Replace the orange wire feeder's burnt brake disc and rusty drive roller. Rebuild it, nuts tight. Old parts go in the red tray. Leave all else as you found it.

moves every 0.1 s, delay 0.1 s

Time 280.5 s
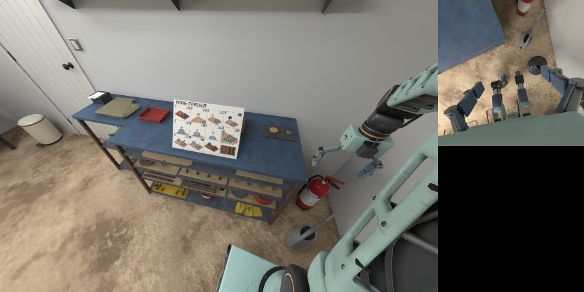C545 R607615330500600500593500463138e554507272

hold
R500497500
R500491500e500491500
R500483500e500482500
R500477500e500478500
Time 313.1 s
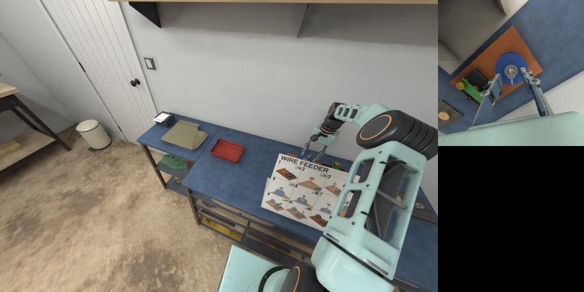C545 R623654383500600500446500584050e589552308

R500500500500554501500
R500500499500555501500
R500500500500554500500
R499500500500556500500
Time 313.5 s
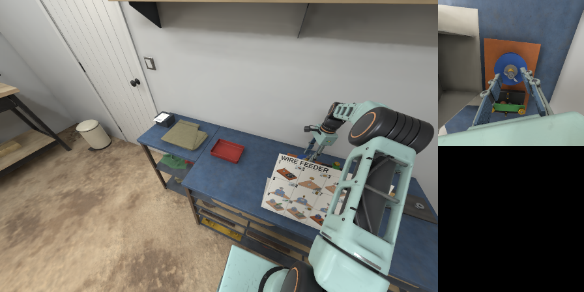C545 R623654383500600500524500597050e585551310

R499500500500555501500
R500500500500554501500e487502509
R500501500500554500500
R499500501500554500500
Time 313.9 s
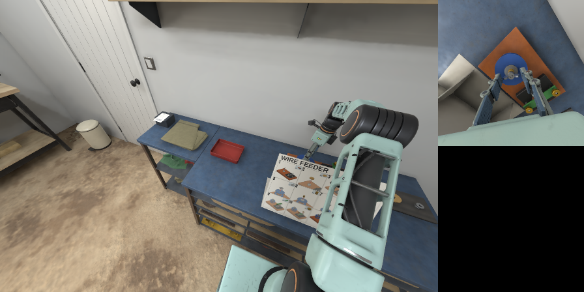C545 R623654383500600501589500546050e579551314

R500499500500555500500
R500500500500555501500
R500501500500555501500
R500501500500555500500
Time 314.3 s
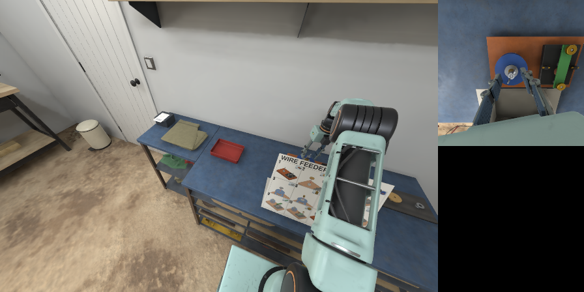C545 R623653383500600501597500476050e576551315

R500500500500554500500
R500500500500555501500
R500500500500555501500
R500500500500555500500
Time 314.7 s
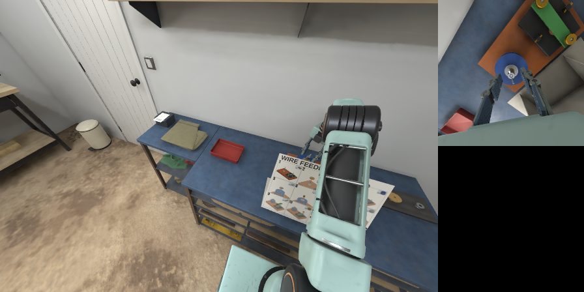C545 R623654383500600500537500407050e571553319

R499500500500554500500
R500501500500554500500
R500501500500556500500
R500500500500556500500
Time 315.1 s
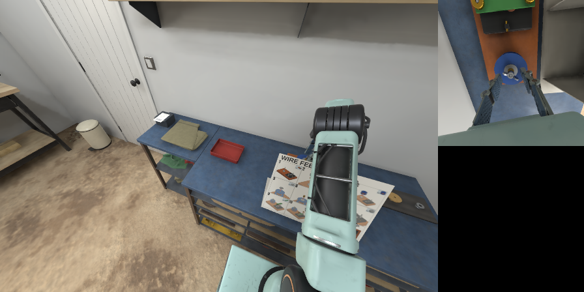C545 R623654383500600500466500406050e568555320

R500500500500555501500
R500500500500555500500
R500500500500554500500e489507507
R499500500500555500500
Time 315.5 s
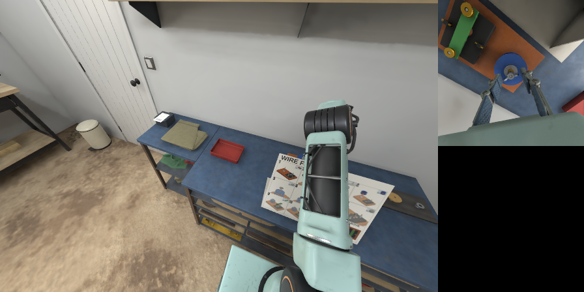C545 R623654383500600500404500472050e564558323

R500501500500553500500
R501500500500544500500
R500500500500532500500
R500500500500517500500
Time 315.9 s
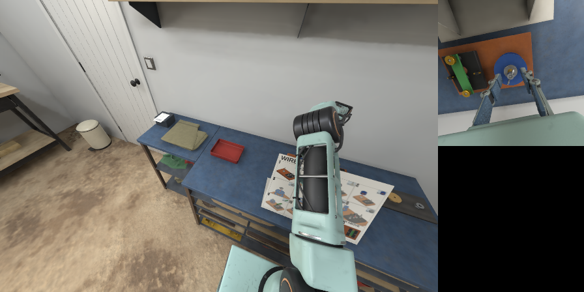C545 R623654383500600500410500543050e561560325

hold
R500500500
hold
R500500500500499500460
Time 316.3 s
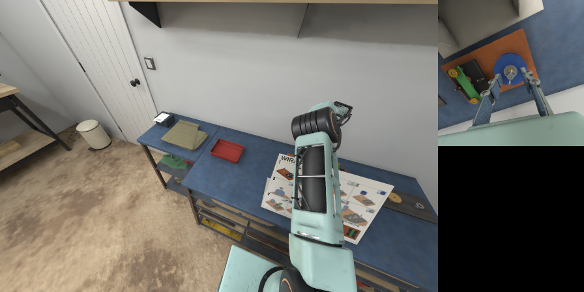C545 R623654383500600500414500551050e561560325

R500500500500500500460
R500500500500500500460
R500500500500500500460
hold
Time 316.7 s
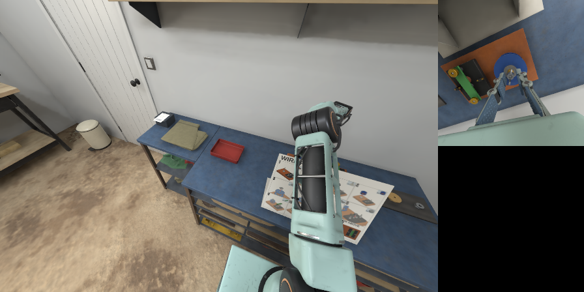C545 R623654383500600500414500551015e561561325

hold
hold
hold
R499500501500498500500
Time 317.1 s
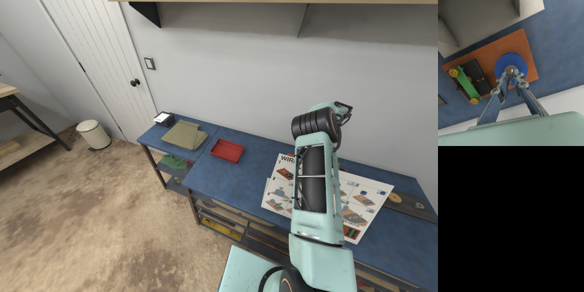C545 R623654383500600500414500551015e561561325

R499500501500488500500
R499500501500475500500
R499500501500461500500
R499500501500450500500
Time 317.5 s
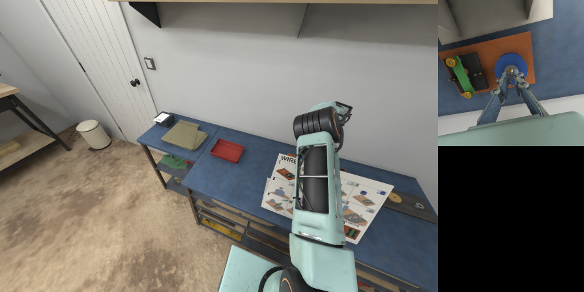C545 R623654383500600500402500519015e563559324

R499499501500445500500
R499499501500445500500
R499499501500443500500e506495496
R499499501500445500500
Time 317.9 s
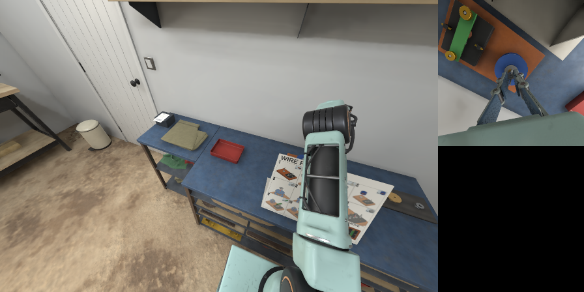C545 R623654383500600500414500448015e565557323

R499499501500444500500
R499499501500445500500
R499499501500445500500
R499499500500444500500
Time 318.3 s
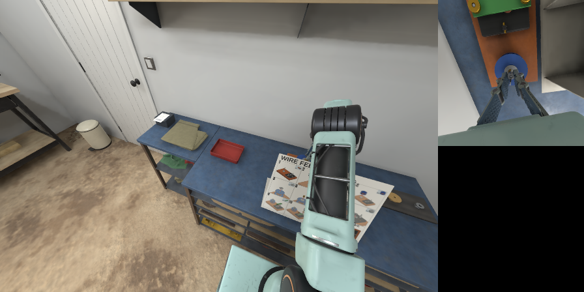C545 R623654383501600500481500402015e568555321

R499499500500444500500
R499499500500445500500
R499499500500446500500
R499499500500445500500
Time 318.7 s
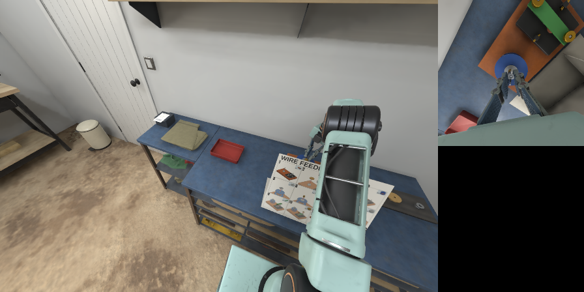C545 R623654383500600500561500421015e572553318

R499499500499446500500
R499499500499444500500
R499499500500445500500
R499499500500446500500e506498495
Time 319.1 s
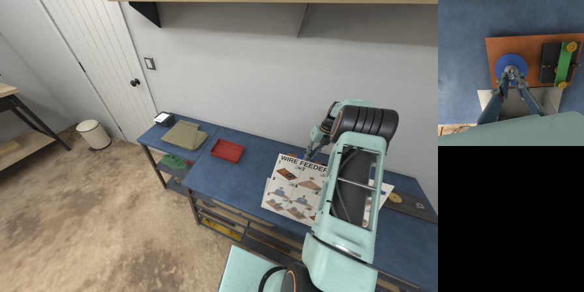C545 R623654383500600500600500492015e577552315

R500499500500445500500
R500499500500445500500
R500499500500446500500
R500499500500444500500
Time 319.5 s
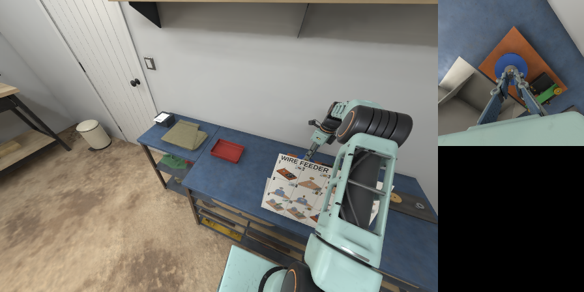C545 R623654383500600500573500568015e581552313

R500499500500446499500
R500499500501446499500
R501499500500445500500
R501499500500445500500
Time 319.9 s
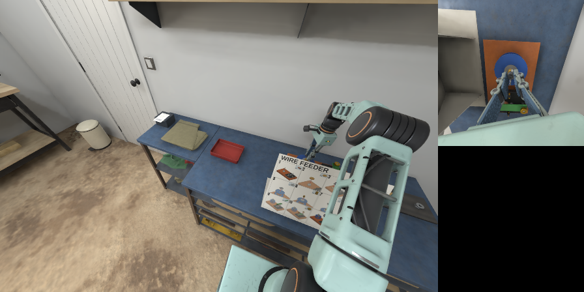C545 R623654383500600500498500600015e585551310

R501499500500445500500
R501499500500448500500
R501499500501456500500
R501499500500469500500
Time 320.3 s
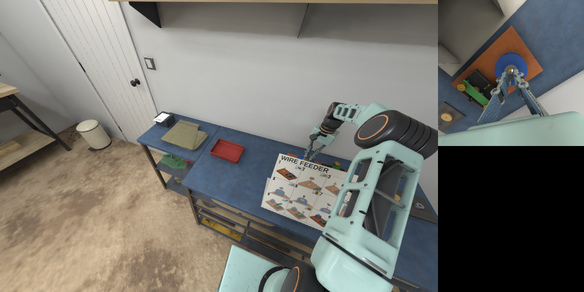C545 R623654383500600500427500568015e590553307

R501499500500483500500
hold
hold
R501499500500501500535
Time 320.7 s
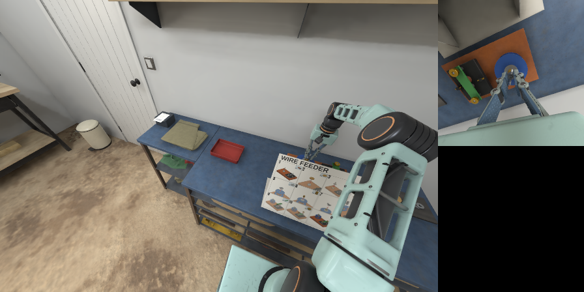C545 R623654383500600500414500550015e592553306

hold
hold
hold
hold
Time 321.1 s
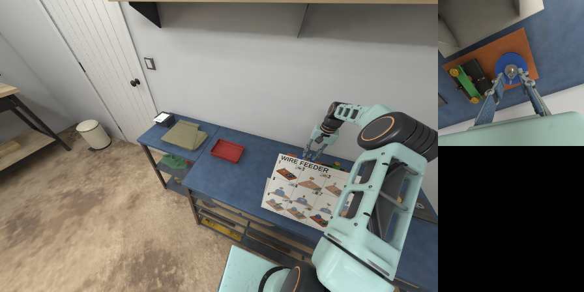C545 R623654383500600500414500551049e592553307

R499500500
R499500500500501500500
R500500500500507500500
R500500500500517500500
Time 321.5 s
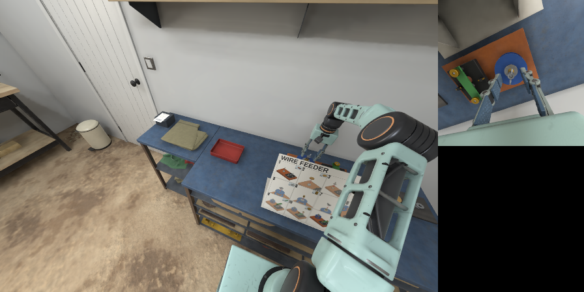C545 R623654383500600500415500553050e592553307

R500500500500533500500
R499500500500546500500
R499500500501552500500
R500500500501554500500
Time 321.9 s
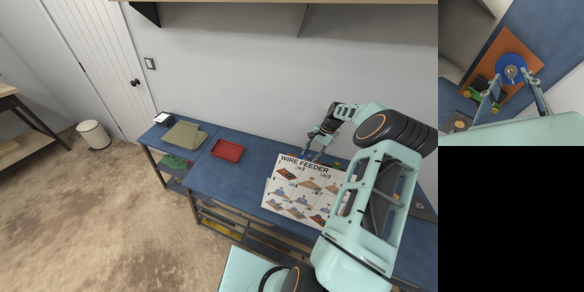C545 R623654383500600500465500594050e588552308

R500500500500554500500
R500500500500553501500
R500500501500552501500
R500500500500553500500e487500509
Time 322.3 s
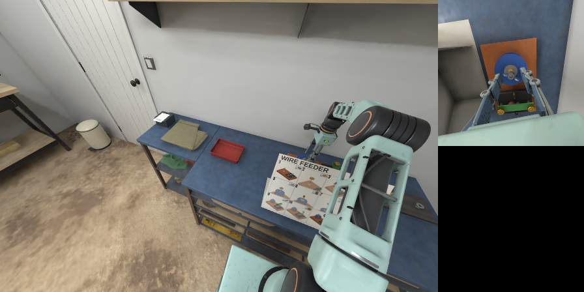C545 R623654383500600500544500590050e584551311

R499500500500554500500
R499499500500554500500
R500500500500554501500
R500501500500553501500
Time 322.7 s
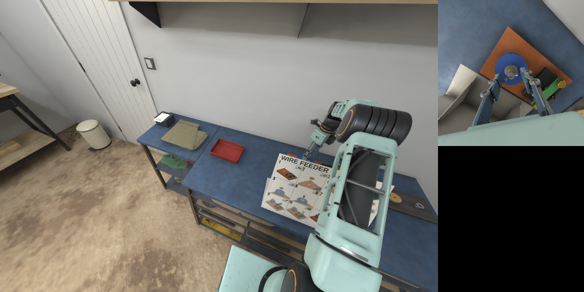C545 R623653383500600500593500538050e580551313

R500500500500553500500
R500500500500550500500
R500500500500538500500
R500501500500524500500
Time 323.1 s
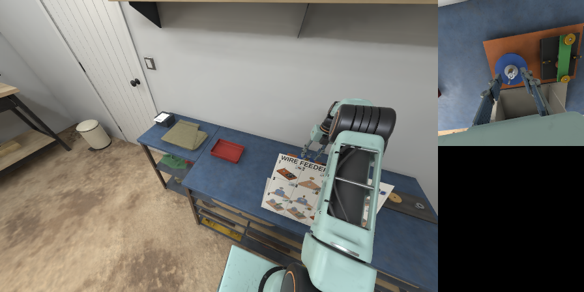C545 R623653383500600500591500458050e575551316

R500500500500512500500
hold
R500500500
hold
R500500500500499500460
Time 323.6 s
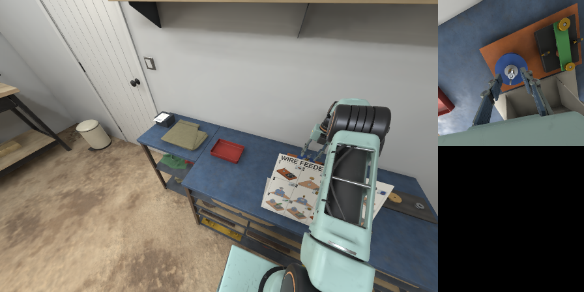C545 R623654383500600500586500449050e575552316

R500500500500500500460
R500500500500500500460
R500500500500500500460
hold
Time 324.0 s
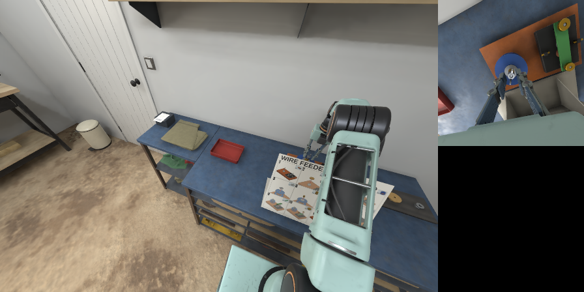C545 R623654383500600500586500449020e575552316

hold
hold
hold
R499500500500498500500
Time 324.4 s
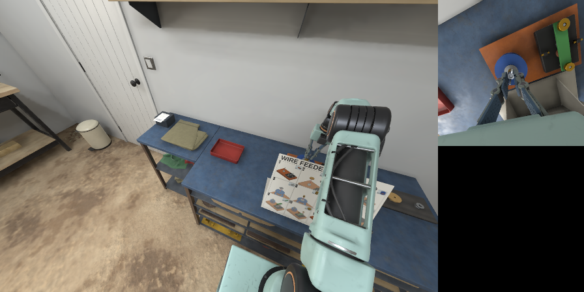C545 R623654383500600500586500449015e575552316

R499500500500491500500
R499500500500481500500
R500500500500466500500
R500500500499452500500
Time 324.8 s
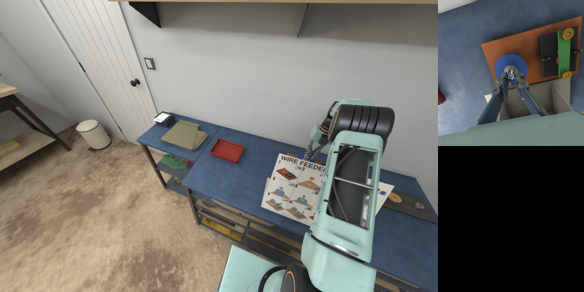C545 R623654383500600500595500468015e576551316

R500500500499446500500
R500499500500446500500
R500499500500446500500
R500499500500445500500
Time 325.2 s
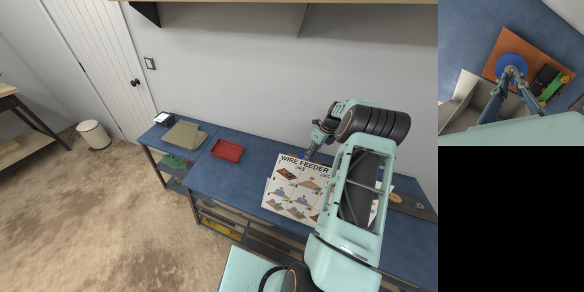C545 R623654383500600500588500547015e580551313

R500499500500446500500e507499495
R500499500500446500500
R500499500500445500500
R500499500500447500500
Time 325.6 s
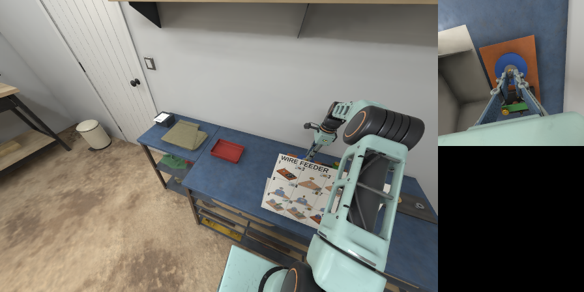C545 R623654383500600500525500597015e584551311

R500499500500459500500
R500499500500473500500
R500500500500487500500
hold
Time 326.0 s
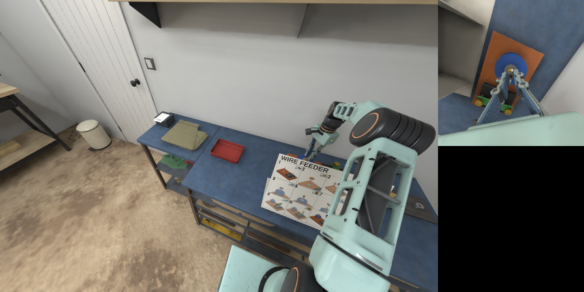C545 R623653383500600500471500596015e587552309

hold
R500498500
R500496500
R500496500
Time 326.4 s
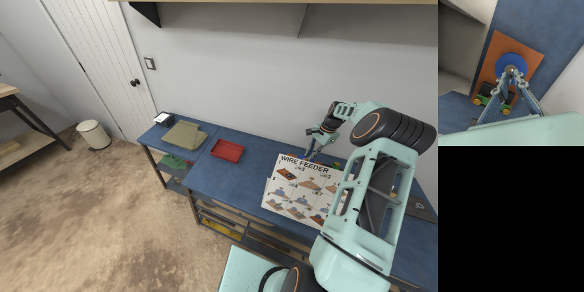C545 R623653383500600500470500596015e587552309

hold
hold
hold
R500493500
R497485501
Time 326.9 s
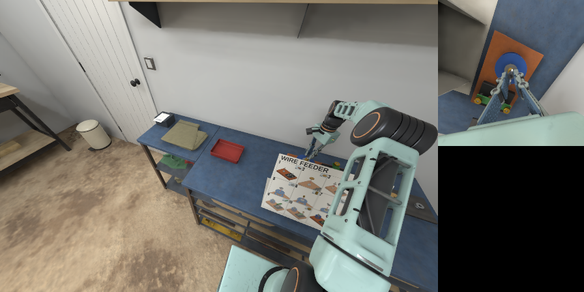C545 R623651383500600500471500596015e587551308

R486482505500501500500
R474485511500502500500
R463499517500503500500
R456513519500503500500
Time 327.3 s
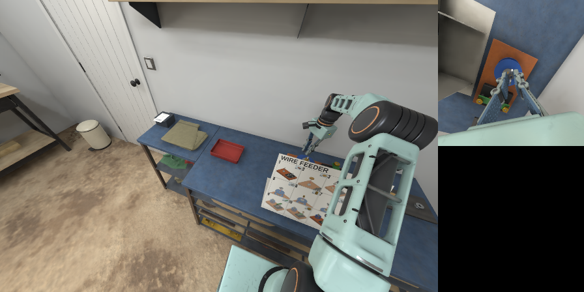C545 R615645386500600500473500596015e584548309

R454521520500503500500
R453522520500503500500
R455521520500503500500
R455520520501503501500
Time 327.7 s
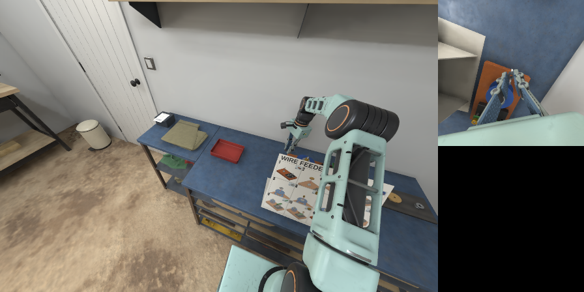C545 R593655396501600499478501597015e573552317

R453520520501504501500
R453521520500504500500
R454521520500503500500
R454521520501503500500
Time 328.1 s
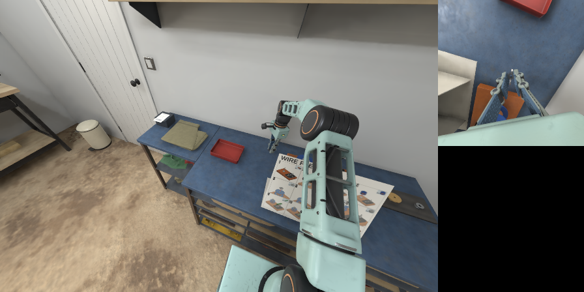C545 R572665404500600499483501599015e563560325

R455520519501503500500
R455523519501503500500
R465529515501503500500
R477533510
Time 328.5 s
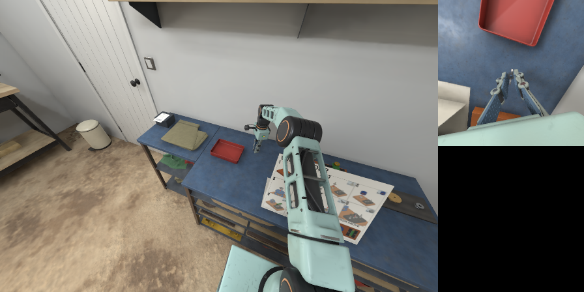C545 R554675412501600500488501599015e552573330

R488529506501501501500
R496523502
R499515500
R500509501
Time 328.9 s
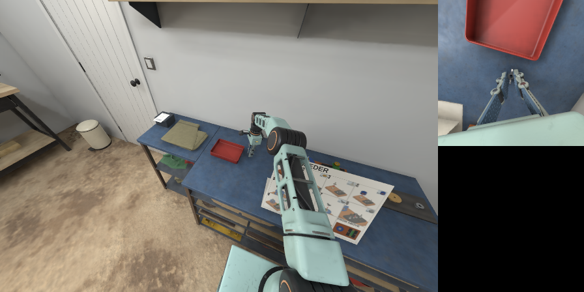C545 R550685413500600500489500599015e550581332

hold
hold
R500501500500500500519
hold
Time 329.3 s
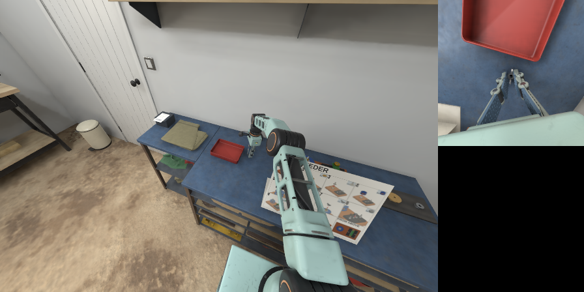C545 R550686414500600500489500599015e550582332

hold
hold
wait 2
R501499500
R500493500
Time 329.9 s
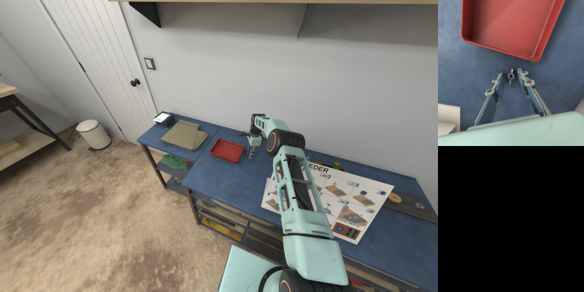C545 R550687414500600500489500599034e550582332

R500485499
R500472499
R503462499500502500500
R512459495499510500500
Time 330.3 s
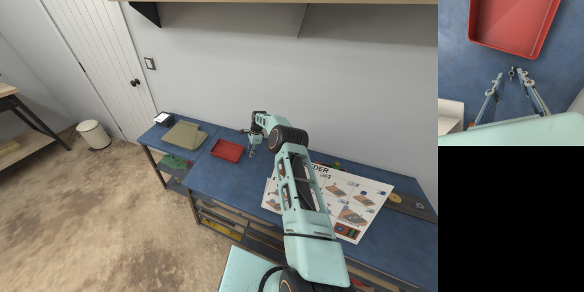C545 R551678414500600501489499599034e551573331

R523461490499519500500
R533470486500527501500
R541477482500533501500
R544481481499536500500
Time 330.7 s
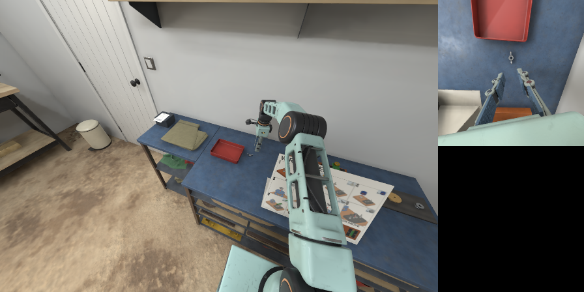C545 R562662409500600501522499598034e557559326

R545481481499537500500e511480489
R543481481499536500500
R545480481499537500500
R544481481500537501500
